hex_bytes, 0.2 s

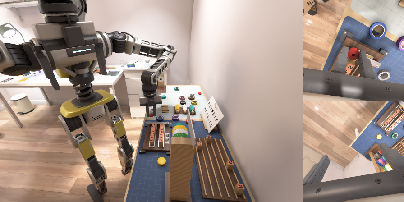R -186 116 336, 0 100 0, 70 0 71, 110. L -25 444 612, 0 100 0, 99 0 14, 23. Base. Camera 526, -3 51 86, 100 5 0

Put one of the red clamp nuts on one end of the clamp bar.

80080080080080080000076776F858800800800FFE800800800
